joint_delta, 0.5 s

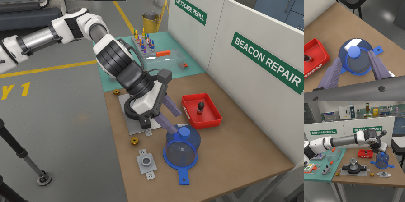R joints -7 101 83 102 112 69 -56, 702 -455 936, 48 -47 -74, -70 -71 0, 54. Torso joints 506. Camera 481 -725 1322, 36 64 -68, 88 -48 1

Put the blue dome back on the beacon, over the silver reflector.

R530470535449532468513500
